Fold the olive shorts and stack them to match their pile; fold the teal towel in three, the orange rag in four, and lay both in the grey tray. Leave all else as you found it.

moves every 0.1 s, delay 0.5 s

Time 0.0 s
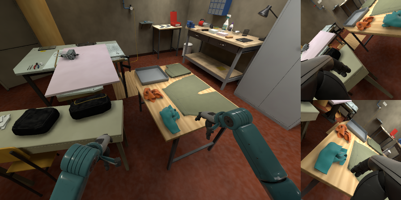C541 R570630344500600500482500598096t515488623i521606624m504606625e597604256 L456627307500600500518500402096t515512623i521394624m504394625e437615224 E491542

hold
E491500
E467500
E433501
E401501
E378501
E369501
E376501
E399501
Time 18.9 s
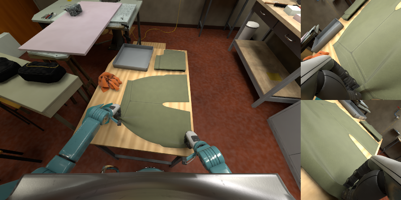C555 R552662296500600500496500600000t515537624i521551626m502550625e578603204 L451665336500600500488500401002t515467625i522451625m506449625e423607245 E500555

R503469518500502500500 L501483510
R503470519 L501483511
R503472520500502500500 L501485511
R503473522e505506535 L502485512
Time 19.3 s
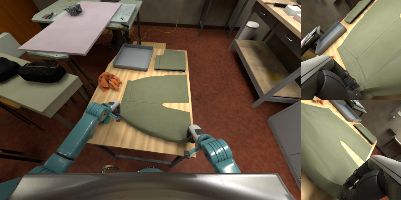C555 R552648300500600500499500600000t515537624i521551626m502550625e578604207 L451657338500600500488500401002t515467625i522451625m506449625e422606247 E500555

R503474524499502500500e507504539 L502486513
R504476526e509502541 L502487514
R504478528500502500500e505501540 L502488515
R504479528500502499500 L502489515
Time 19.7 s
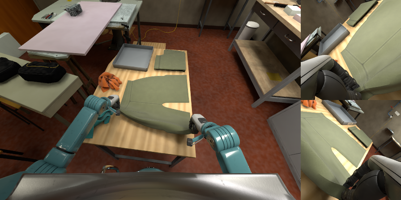C555 R553635307500600501501499600000t515537624i521551626m502550625e577607217 L452650343500600500488500401002t515466625i522451625m506449625e422605251 E500555

R504481529500502500500 L502489516
R504482530500502500500 L502490517
R505484532 L502491517
R504486533501501500500 L503492517
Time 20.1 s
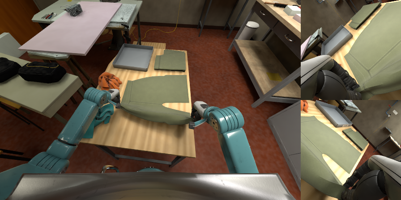C555 R554625318500600500504500600000t515537624i521551626m502550625e580609234 L452644349500600500488500401002t515466625i522451625m506449625e424603257 E500555

R504488533501502500500 L503494518
R504491533500502500500e505488531 L503495519
R505493533500502500500e511486530 L502496519
R506495534e507486527 L502497518
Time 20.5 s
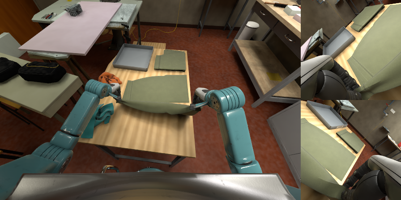C555 R556617331500600500506500600000t515537624i521551626m502550625e578607250 L453640356500600500488500401002t515467625i522451625m506449625e425601264 E500555

R506496534501502500500 L503498518e502489516
R504497532 L502498518e498487517
R503498528500502500500 L501499516e499488515
R503499523 L501500513
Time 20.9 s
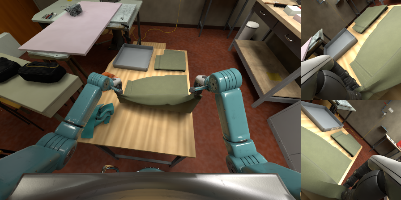C555 R557613345500600500509500600000t515537624i521551626m502550625e579602264 L454638364500600500488500401002t515467625i522451625m506449625e428597271 E500555

R503499517 L502500509
R502500510 L501499505
L500499502
hold
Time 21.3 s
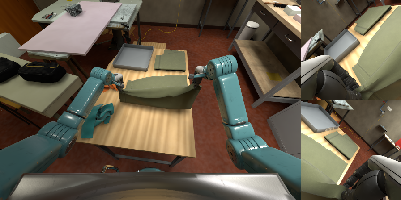C555 R559612359500600499511501599000t515537624i521551626m502550625e578597274 L455637371500600499488499401002t515467625i522451625m506449625e429592278 E500555

hold
hold
hold
hold
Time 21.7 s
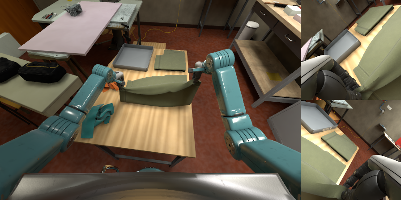C555 R560612364500600499512501599000t515537624i521551626m502550625e577595277 L456637374500600500488500401002t515467625i522451625m506449625e430590281 E500555

hold
hold
hold
hold
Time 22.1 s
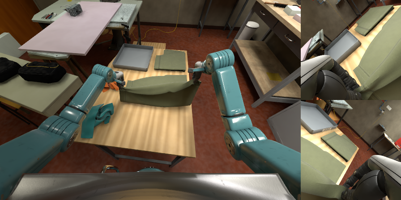C555 R560612364500600500512500599000t515537624i521551626m502550625e577595277 L456637374500600500488500401002t515467625i522451625m506449625e430591281 E500555

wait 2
R501501510 L500501505
R503502521 L501501511
R504505531e504483520 L503503518
R505507536e505478523 L503504521
R506509536 L503505520
R505509532 L503505517
R503508525e497483516 L502505513
R502506518e502486512 L501504510
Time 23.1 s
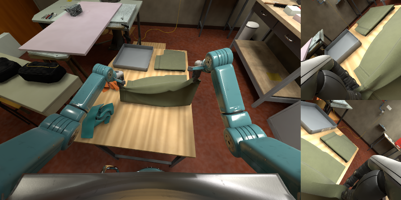C555 R560613369500600499511501599000t515537624i521551626m502550625e577591282 L456638377500600500488500401002t515467625i522451625m506449625e432588285 E500555

R502504509e503492506
R501501503
hold
hold
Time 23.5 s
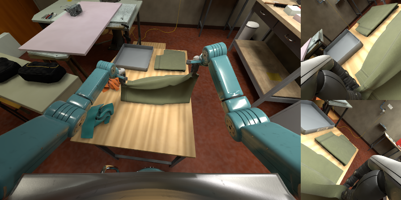C555 R562617383500600499512501599000t515537624i521551626m502550625e575582291 L457640385500600499488499401002t515467625i522451625m506449625e438580292 E500555

hold
hold
L500499500
R500499500e501504500 Le497506499
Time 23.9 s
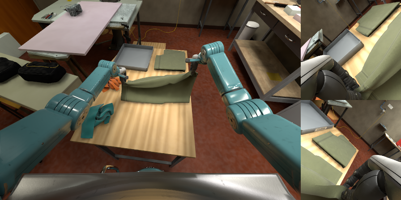C555 R562618387500600500512501599000t515537624i521551626m502550625e576580293 L457641386500600500488500401002t515467625i522451625m506449625e440578293 E500555

Re502506501
L499501500e495512498
Re502507502 L499499501e495512499
Re502509502 Le495514499
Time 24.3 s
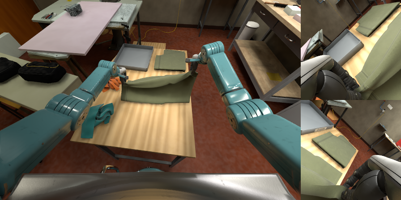C555 R562618387500600500512500599000t515537624i521551626m502550625e576580293 L457641386500600500488500401002t515467625i522451625m506449625e440578293 E500555

R501499500e502511502 Le494515499
Re503512503 L500499500e494517499
Re503513504 Le494518500
Re503514504 Le494519501
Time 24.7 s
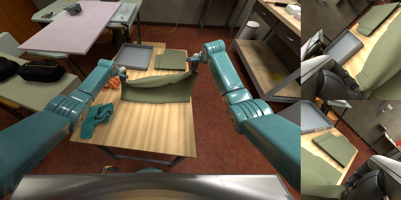C555 R562615386500600500512500599000t515537624i521551626m502550625e577580293 L457638386500600500488500401002t515467625i522451625m506449625e438580292 E500555

Re503515505 Le494520502
R500499500e503516506 L500499500e494521502
Re503516507 Le494521503
Re503517508 Le494521504
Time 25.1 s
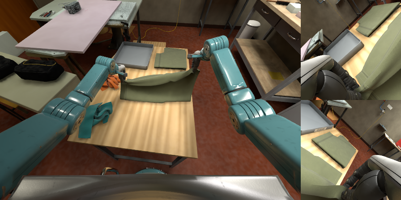C555 R563610385500600500512500599000t515537624i521551626m502550625e578580292 L457633384500600500488500401002t515466625i522451625m506449625e435582290 E500555

Re502517508 Le494522505
Re502517509 Le495522506
Re502517510 Le495521506
R500499500e502516510 L500499501e496521507
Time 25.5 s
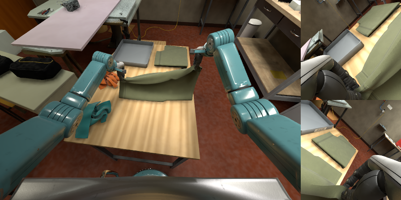C555 R563603382500600500512500599000t515537624i521551626m502550625e579579292 L457625382500600500488500401002t515466625i522451625m506449625e433583289 E500555

Re502516510 Le496520508
Re502516511 Le496520508
Re502516511 Le496520509
Re501515512 Le497520509
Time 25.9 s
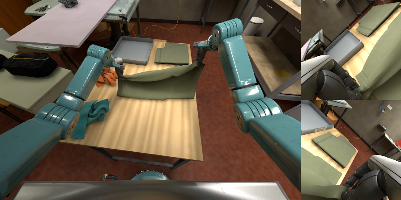C555 R563593379500600500512500599000t515537624i521551626m502550625e580577293 L457616378500600500488500401002t515466625i522451625m506449625e431583287 E500555

Re501515512 Le497519509
Re501514512 Le497519510
Re501514513 Le498519511
Re501514513 Le498518511
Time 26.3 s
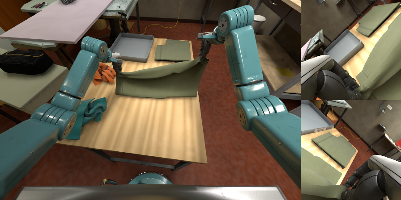C555 R563584375500600500512500599000t515537624i521551626m502550625e581575293 L457606374500600500488500401002t515466625i522451625m506449625e429582287 E500555

Re500513513 Le499518511
Re500512513 Le499517512
Re500512513 L500500500e499516512
Re500512513 L499500500500500500500e498516512
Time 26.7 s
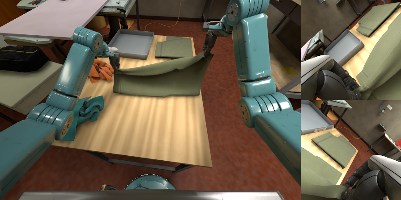C555 R563574370500600500512500599000t515537624i521551626m502550625e581571294 L457596370500600500488500401002t515466625i522451625m506449625e428581287 E500555

R500500500e500511514 L500500500e499515513
Re501511514 Le500515514
Re505508513 Le500514514
Re513502509 L500500500e500511512
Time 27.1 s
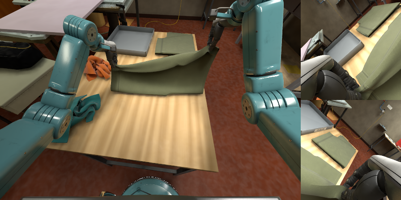C555 R563563365500600500512500599000t515537624i521551626m502550625e581566295 L457586365500600500488500401002t515466625i522451625m506449625e428577287 E500555

Re519498506 Le500509509
Re518497504 Le501507508
R500501500500500500500e514498503 Le501507507
Re510499503 L500501501e500506506
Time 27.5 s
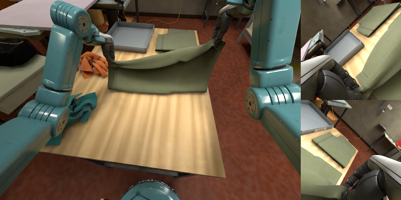C555 R563555361500600500512500599000t515537624i521551626m502550625e582562296 L458578360500600500488500401002t515466625i522451625m506449625e427576288 E500555

R501501500 L500501500e500505505
Re506500502 Le500504504
hold
L500501500
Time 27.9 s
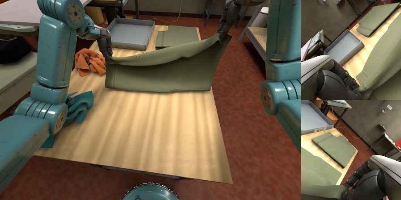C555 R563549357500600500512500599000t515537624i521551626m502550625e589555295 L458571357500600500488500401002t515466625i522451625m506449625e427573288 E500555

hold
hold
hold
hold
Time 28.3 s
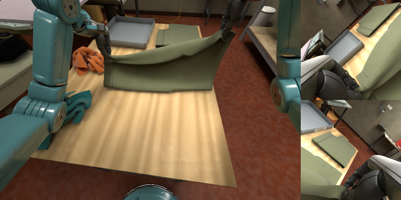C555 R563546355500600500512500599000t515537624i521551626m502550625e591551294 L458569355500600500488500401002t515466625i522451625m506449625e428571288 E500555

hold
R500501501
R500505507e504497500 L500503503499500500500
R501509513e507495499 L500505506497500501500
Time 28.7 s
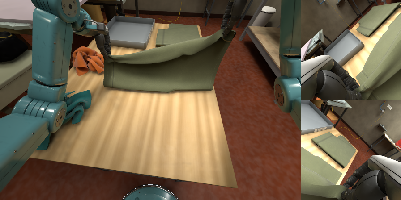C555 R563546356500600500512500599000t515537624i521551626m502550625e591551294 L458569355500600500488500401002t515466625i522451625m506449625e428571288 E500555

R502514520499501500500e502496500 L501508509496500501500e499492505
R502517525 L501509511495500501500e496489505
R501520526499500500500 L500511512495500500500e498490505
R502522525 L500511512495500500500
R502522523 L501511511495500501500
R501523521499500500500 L501512510494500501500e502490505
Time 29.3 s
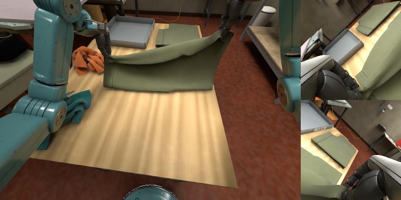C555 R563548359500600500512500599000t515537624i521551626m502550625e592550294 L458570356499600497488497401002t515467625i522451625m506449625e428569289 E500555

R501524520 L500513509494501501500e498489505
R500524518499500500500 L499513509495500501500e500489504
R501525516499500500500 L500513508495500501500e502489504
R501526516499500501500 L501513508494500501500e502488505
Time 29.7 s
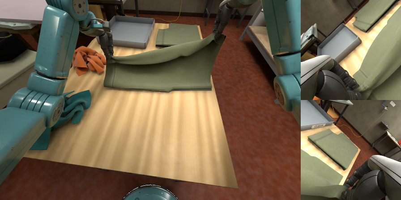C555 R564557370500600498512502599000t515537624i521551626m502550625e589550295 L458574361499599489488489401002t515467625i522451625m506449625e428566291 E500555

R501528515499500501500 L500514508494500500500e504489506
R500528515498500500500 L500514508494500500500
R500528513 L500514507494500501500
R500529512499500500500 L499515506494500501500
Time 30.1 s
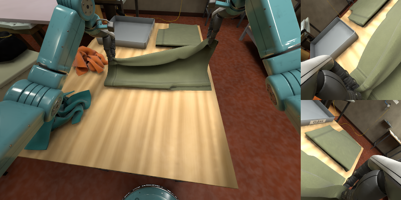C555 R564568379500600495512505599000t515537624i521551626m502550625e585551296 L458581365497598480489480403001t515467625i522451625m506449625e429561293 E500555

R500529510498500500500 L500514506495500501500
R500525508 L500512505496500501500
R500519505 L500509503497500501500
R501515503499500500500 L500507502497500500500
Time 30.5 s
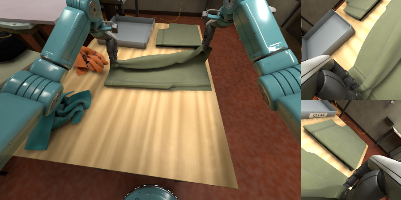C555 R564580385499600492512508599000t515537624i521551626m502550625e580552298 L458586368497596471489470405001t515467625i522451625m506450625e432556296 E500555

R500508501 L500504501
R500503501
hold
hold
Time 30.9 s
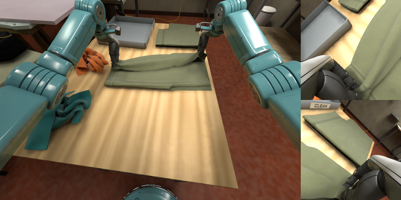C555 R564590388499600490512510599000t515537624i521551626m502550625e576552298 L458591370496593465489464407001t515467625i522451625m506450625e437552297 E500555

hold
R500500501502500500500t504529486i498482491m503493495 L500500502503500500500t503467486i497517492m499506496
R501500503504500500500t502509496i500501499m502506499 L500500503505500500500t501488495i499496500m498492499
R501501504505500499500t500486500i500517501m501520501 L500501504506500499500t500511499i500478501m498482500
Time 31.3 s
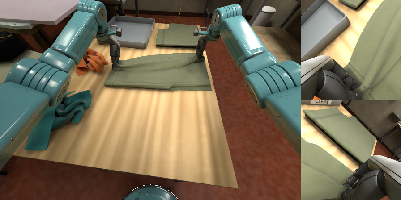C555 R564593388499599489512511599000t515537624i521551626m502550625e575552299 L458592370496593463489463408001t515467625i522452625m506450625e438551298 E500555

R501500504505500499500t500479500i499521500m501520500 L500501504506501499500t500518500i500476501m499479501
R500500504505500499500t500475501i499520499m501517500 L501500504507501499500t500522500i499478498m500483500
R500500504505500500500t500487500i500513499m501511500 L501500503507500499500t500512500i499488499m500488500
R500501504505500500500t500496500 L501500503506500499500t500503500m500494500
